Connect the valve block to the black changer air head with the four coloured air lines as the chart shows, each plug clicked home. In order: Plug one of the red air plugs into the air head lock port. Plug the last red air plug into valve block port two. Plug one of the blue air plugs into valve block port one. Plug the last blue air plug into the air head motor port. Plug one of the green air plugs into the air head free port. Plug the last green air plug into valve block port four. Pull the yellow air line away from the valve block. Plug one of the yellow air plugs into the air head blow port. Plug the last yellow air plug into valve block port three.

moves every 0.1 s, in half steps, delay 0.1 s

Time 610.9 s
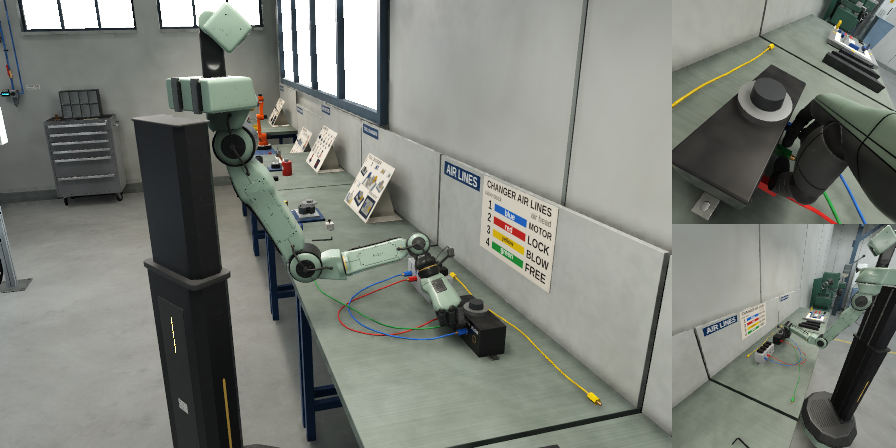C519 R584703611519597512529506404011t523534628i524573630m508554576r486552567e475657627

R462450527498492502500t499504501i499500500
R443462549497486503500t500502500i500498499m500499511r500498510
R429482567497482503500i499500500r500500503
R421496575495480503500i500501500
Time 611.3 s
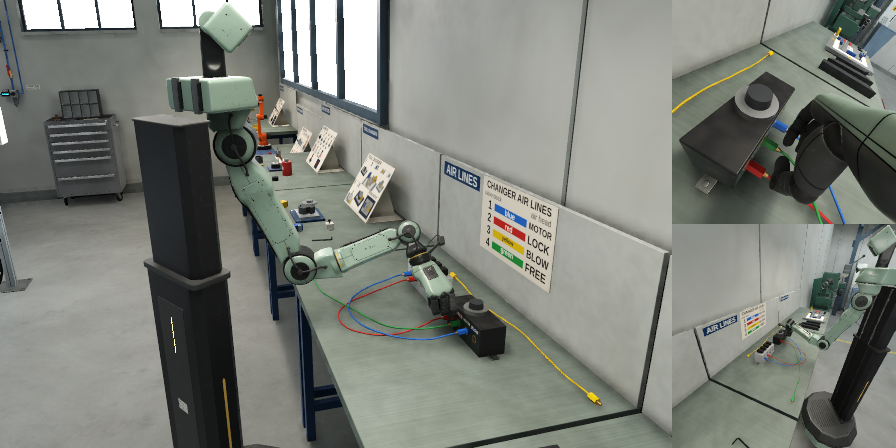C519 R576694616518598511534505406008t522536629i524575631m508552589r486548579e469660629

R421500575495478503500
R420502577497478505500t500499500i500502500
R420502577497478505500
R418500577495478503500t500498500i500502500
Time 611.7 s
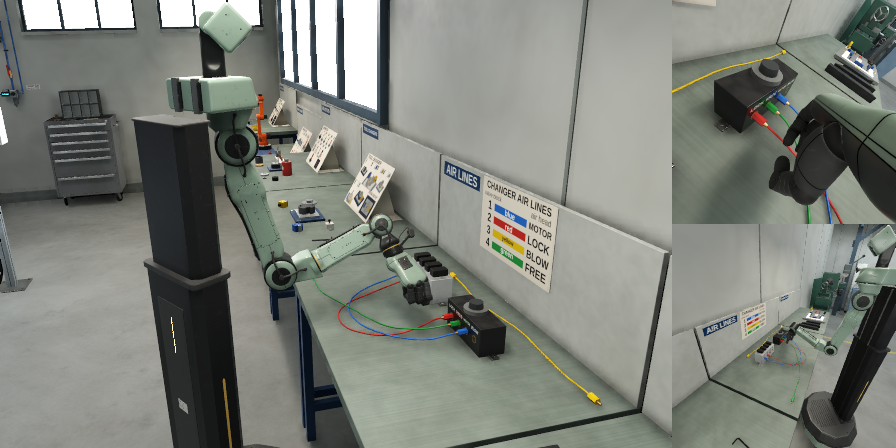C519 R558694632514598510548502412009t522536628i524576631m508552589r487548580e453665631

R418500577495478503500
R420502577497478503500t500498500i500502500
R422502579497478503500
R422504579498478502500t500498501i500502500
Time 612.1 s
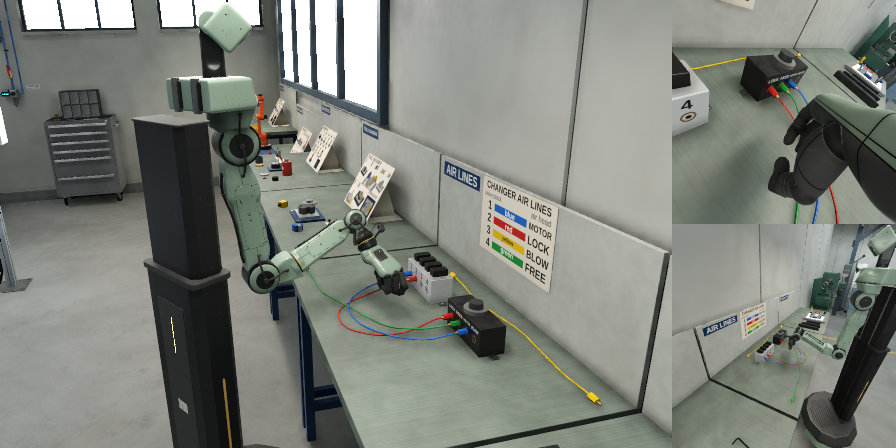C519 R540693648512599508562499422012t522534628i524578631m508552589r487548580e439667629

R423506582500478500500
R425506582502478500500i499502500
R427506583502476500500t500499500
R427508585502476498500
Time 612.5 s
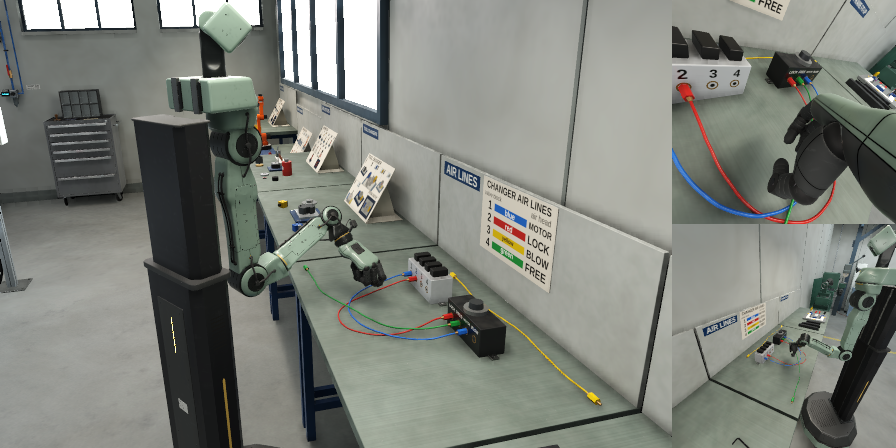C519 R522694666511599508574497433015t522532629i523580631m508552589r487548580e430668625

R430508587504476499500
R430510587506476499500t500499500
R432512588509476498500
R434514588509476496500
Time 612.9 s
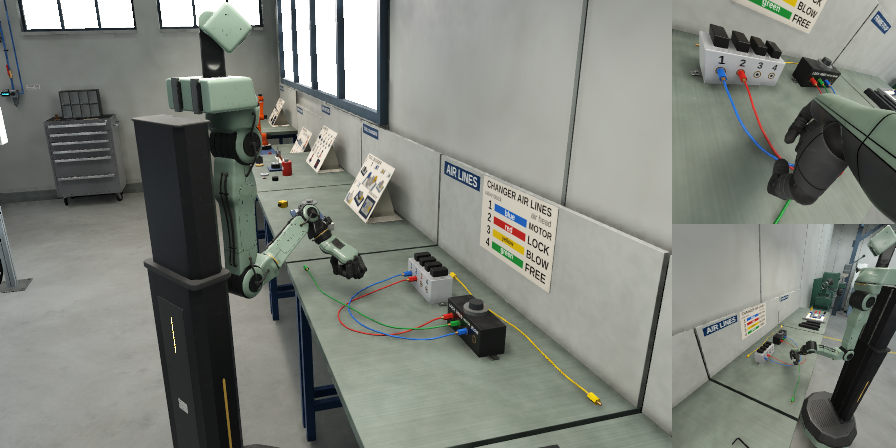C519 R506696684512599511584496447016t522532629i523581631m508552589r487548580e428668621

R438514589511476496500
R440514591513474499500
R439514593513474499500
R442516592515476497500
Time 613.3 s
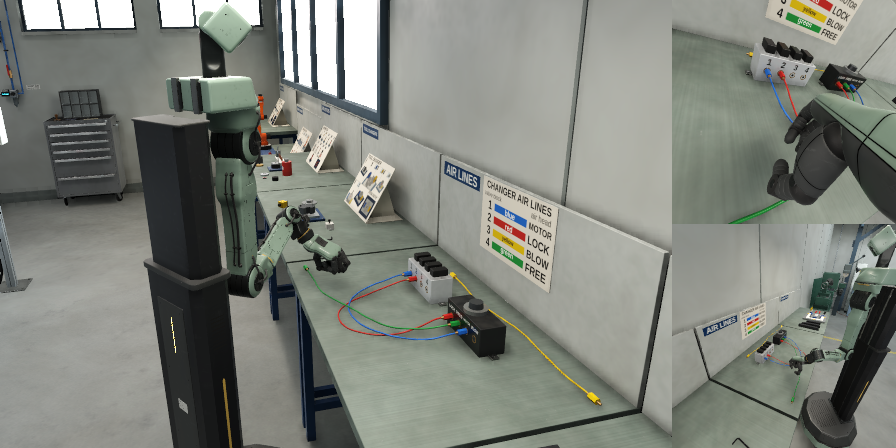C519 R494698701513597519592496460017t522531629i523581631m508552589r487548580e429668621

R442516592515476497500
R442516592515474497500
R444516592516474499500
R444516590516476499500
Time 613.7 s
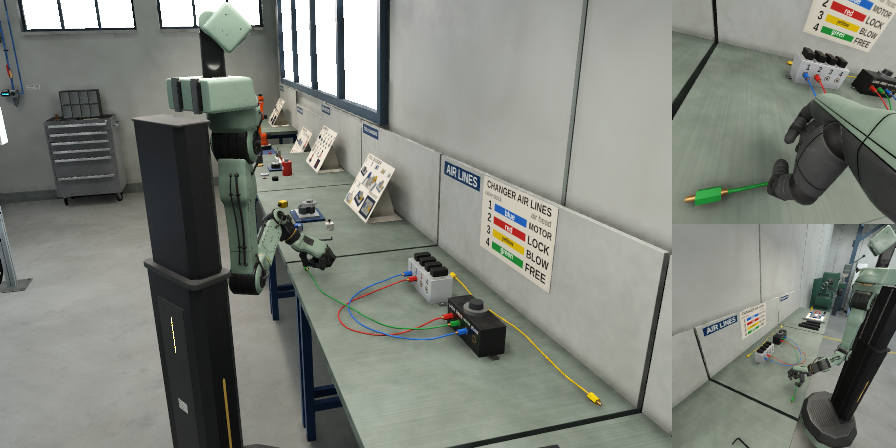C519 R479702724511594531598496480017t522531629i523581631m508552589r487548580e431668625

R448514583515478499500
R457512569512480501500
R469508551508486502500
R481504531506492501500
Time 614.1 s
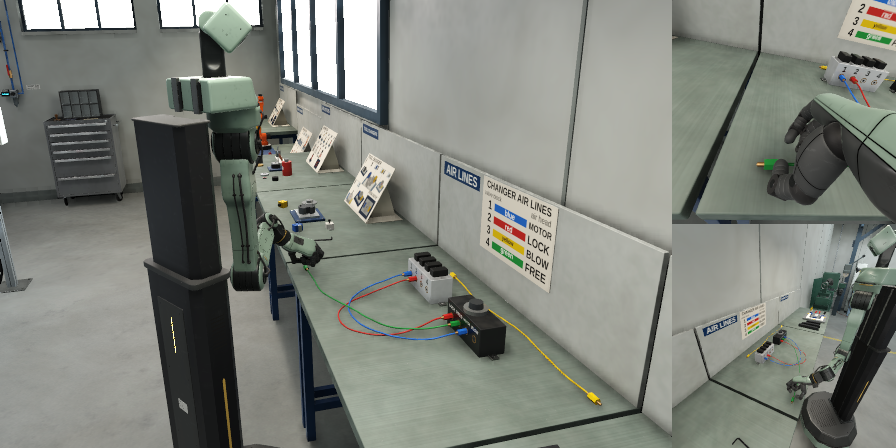C519 R467705742506591541600496495017t522531629i523581631m508552589r487548580e431667630

hold
R498500502502498500500
hold
hold
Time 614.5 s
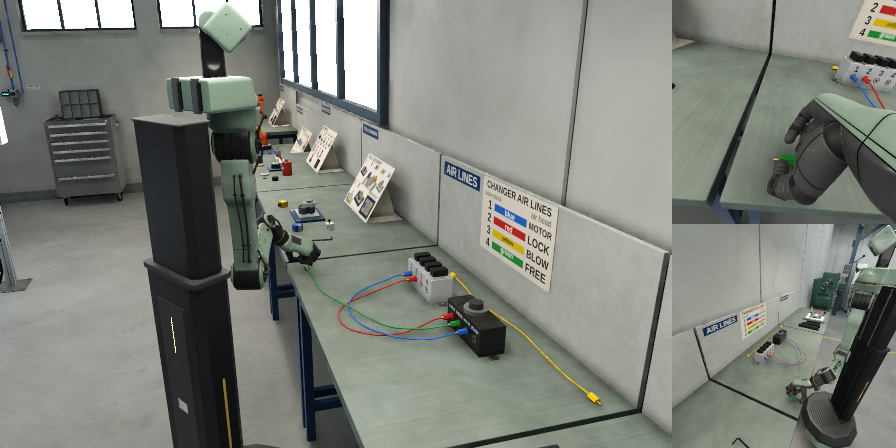C519 R464706746504590544600496499017t522531629i523581631m508552589r487548580e431667632

R508508490500496500500
R514516481500490500500
R513528478500490500500
R510534484502492500500
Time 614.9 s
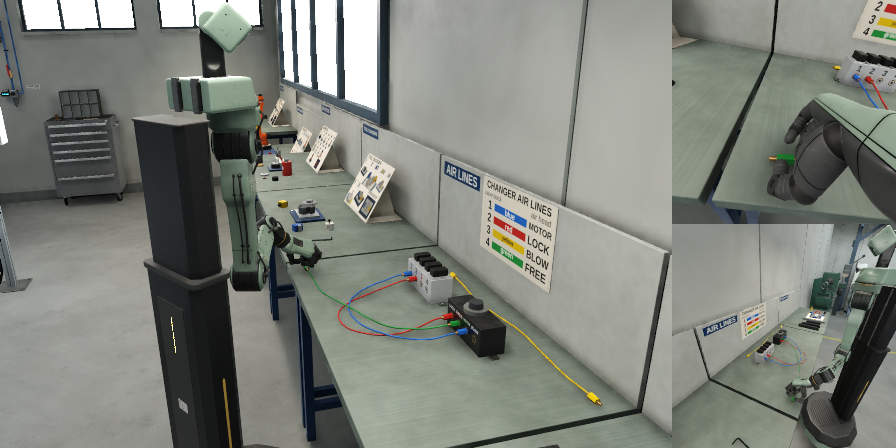C519 R466707744502590544600497503017t522531629i523581631m508552589r487548580e431668629

R506534493
R502524500
R500514502
R500510500498500500500
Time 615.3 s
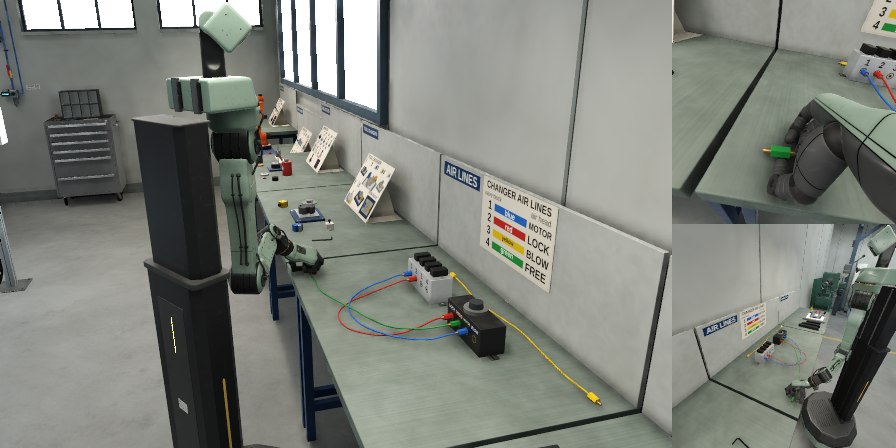C519 R467713742500590545600497506016t523531628i523581631m508552589r487548580e431668625

Rt499503501i500496500
Rt499504501i501495500
R500508500i501495500
Ri501495500
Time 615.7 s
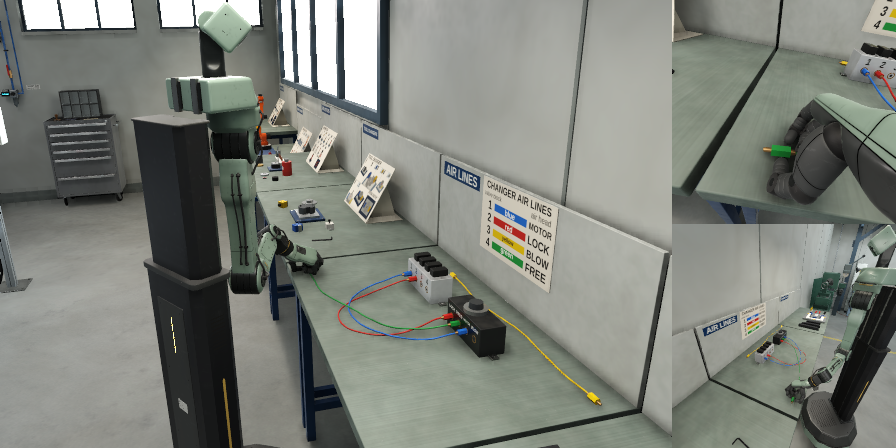C519 R467714742500590544600497507013t523533628i523578631m508552589r487548580e431668625

Rt499502501i501495500
Ri500495500
Rt498503501i500495500
Rt498503501i500495500
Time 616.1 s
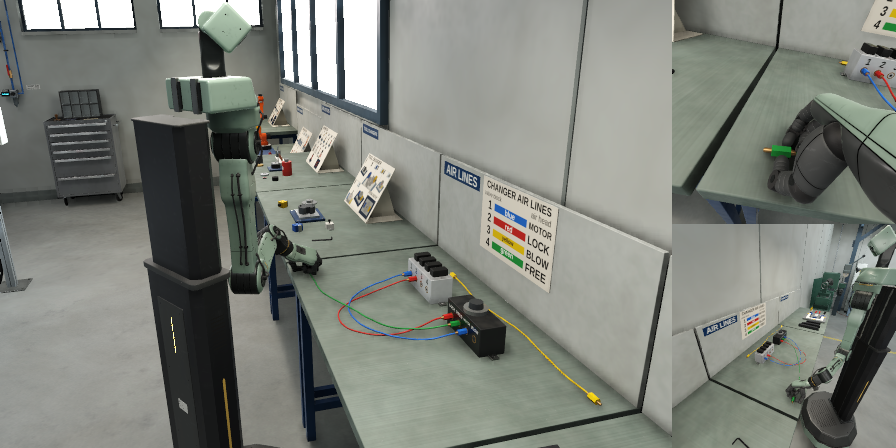C519 R467714742500590544600497507007t524536628i524572631m508552589r487548580e431668625

Rt498499501i500499500
Rt499506498i501493496m500500499r500500498
Rt500514494i503487492m500500496r500500496
Rt501520491i504482489
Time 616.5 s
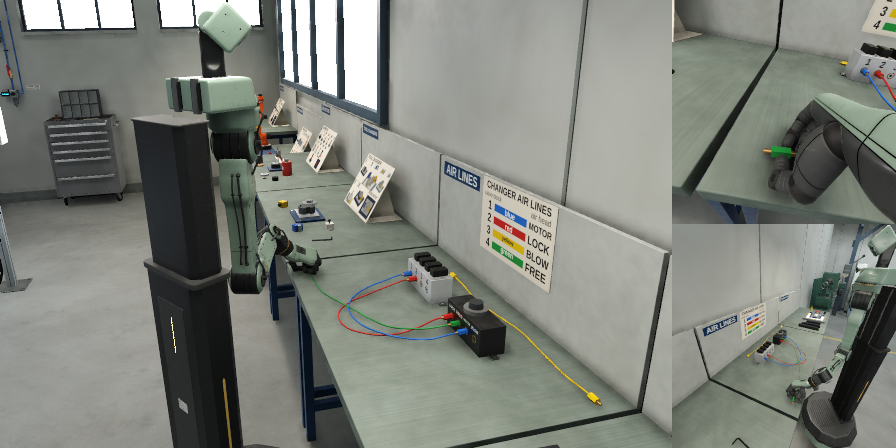C519 R467714742500590544600497507006t524536628i524570631m508552589r487548580e431668625

Rm500500496r500500496
Rt501520491i503484492m500500496r500500497
Rm500500496r500500497
Rt501520490m500500496r500501497
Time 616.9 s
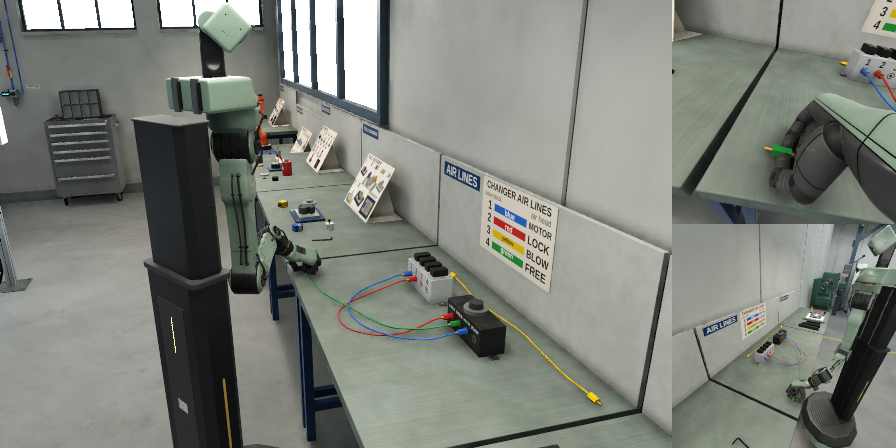C519 R467714742500590544600497507002t524538628i525567629m508552584r487548574e431668625

Rm500500496r500501497
R502498498
R502480498m500500497r500501497
R515464489500506500500t501518491i503485492m500501497r500501497
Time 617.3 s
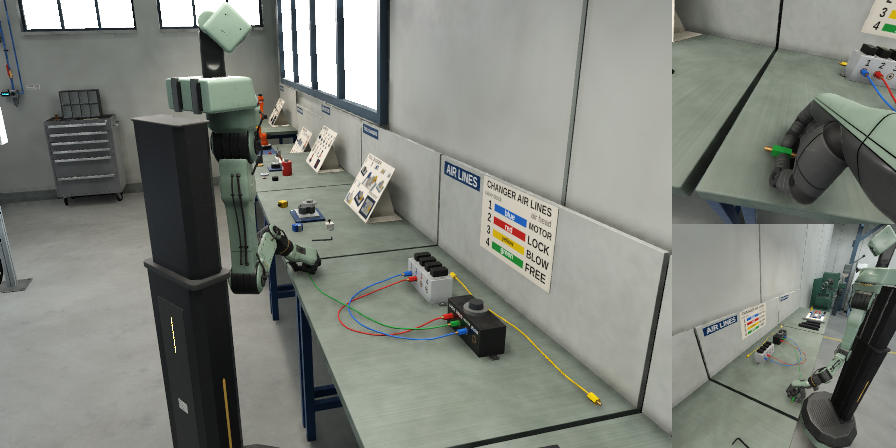C519 R467713742500590544600497507002t523539628i525567630m508552579r487549571e431668625

R535454469498516500500t501512494i503488493r500501497
R555458450498524502500t500508496i502492496m500501498r500501498
R570470441497530503500m500501499r500502498
R579478437495534503500t500511494i500490494r500501499
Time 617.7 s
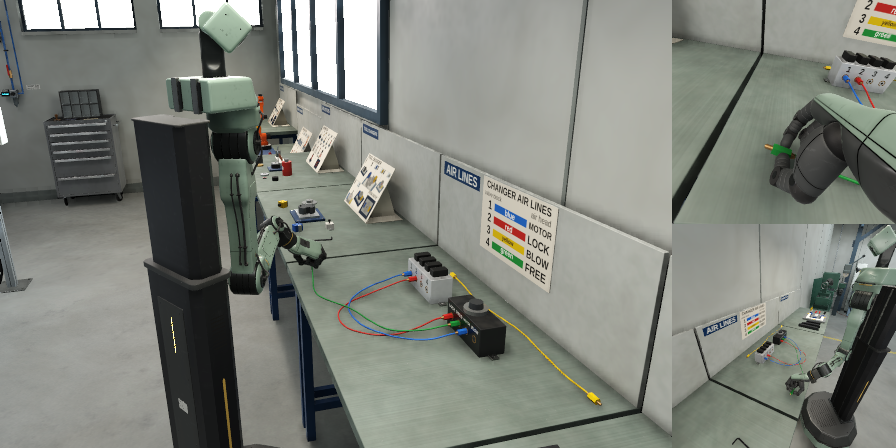C519 R475705736504590543600497496002t524540628i526568631m508553576r486551568e430668624

R579478435496536501500t501513493i501488493
R580478433496536501500t501515492i502486492r500500501
R580478433495536503500t502516491i503484490
R580480433495536503500t502518490i504483489
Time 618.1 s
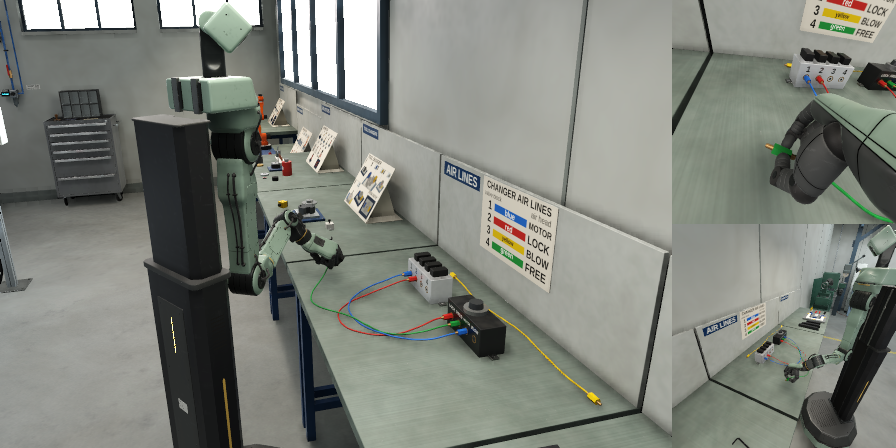C519 R493700721512591539596500471002t523540628i524568631m508554575r486552567e430668624

R580482433496536501500
R582484433496536501500t502520490i503480488
R582486433497536503500
R582490433497538503500
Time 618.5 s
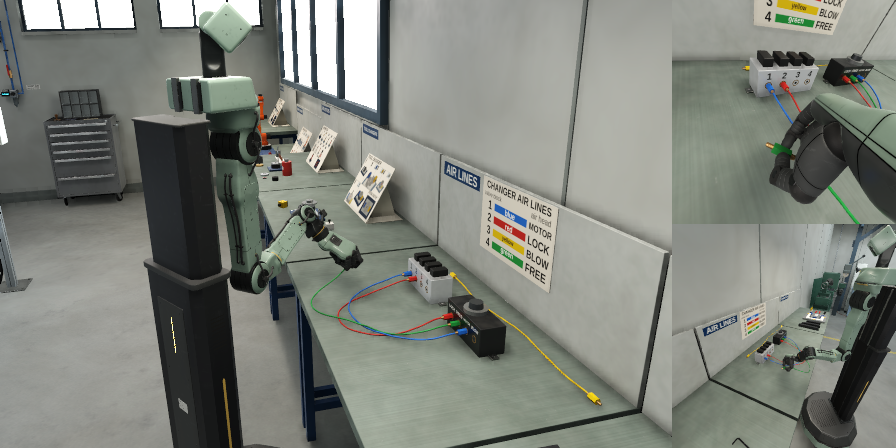C519 R511696707519593532585501447002t524540628i524568631m508554575r486552567e432668628

R582490433497538503500
R582494432497536503500
R584496432497536503500
R584498432497536503500
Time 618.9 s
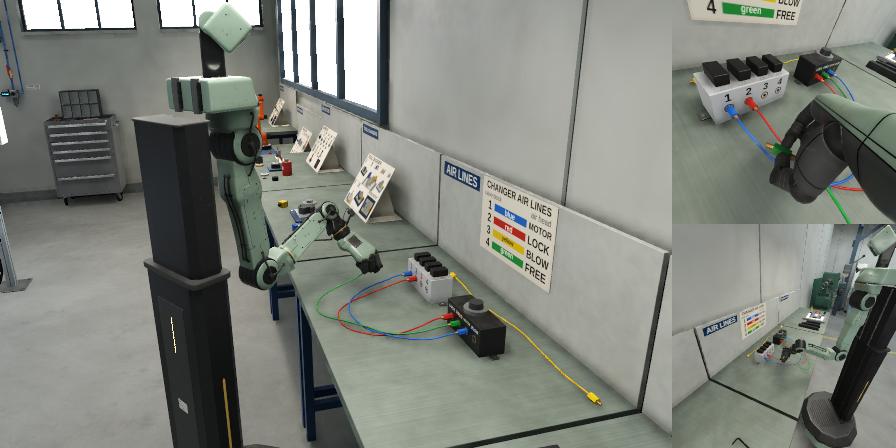C519 R529694692523594526567504426001t524541628i524568631m508554575r486552567e439667635

R582498433497536503500
R582498433497536503500
R584500434499536504500
R577512445499530506500
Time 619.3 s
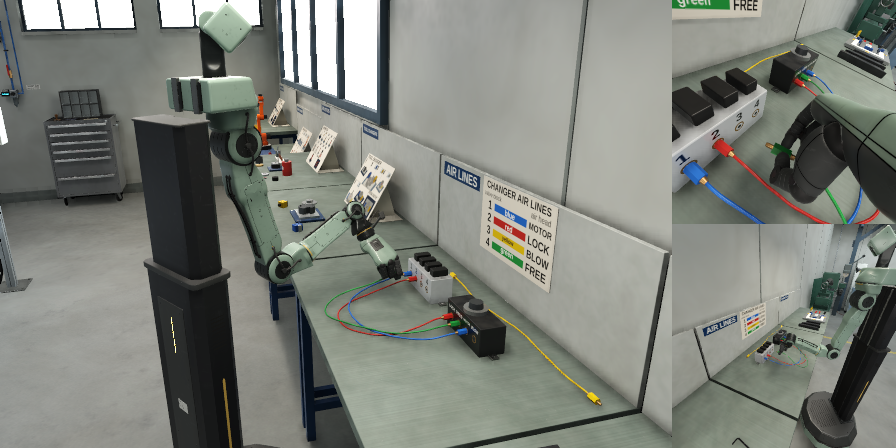C519 R548694677525595518544505410001t524541628i524568631m508554575r486552567e451664641

R563534462496522511500
R547544481495512515500
R529540496495504513500
R514528503496500507500
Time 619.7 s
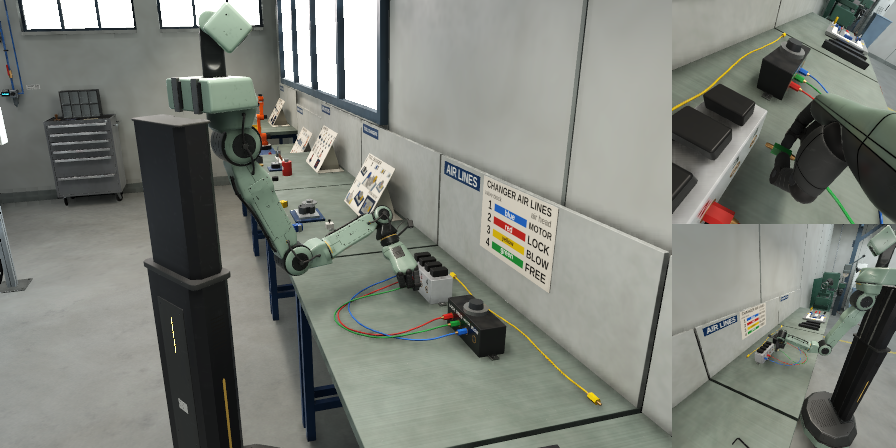C519 R562701668520597512528506404001t524541628i524568632m508554575r486552567e465659646

R503512503
Rt501518491i504482488
Rt501514493i503485491m500500499r500500499
Rt500509496i502489494m500501499
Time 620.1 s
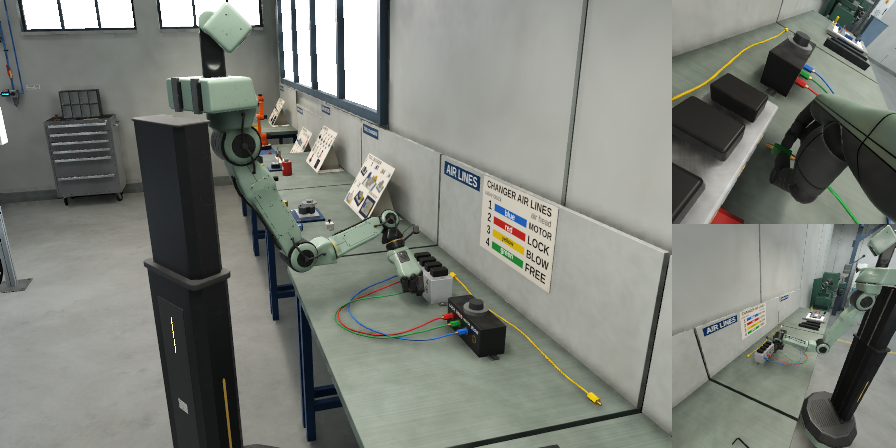C519 R564704668516598511528506404001t524541628i524568631m508554575r486552567e468658647

R502500500i501490494
R508498500
R512498501m500499501
R512498502
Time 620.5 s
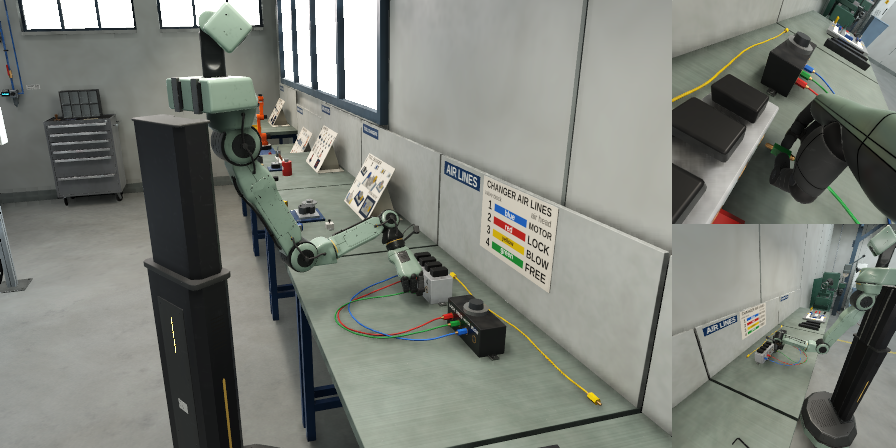C519 R564704668517598511528506404002t524540628i524568632m508555574r486552567e469658647

R512498502
R514498503
R510500502
Rt501510496i502489494r500500501
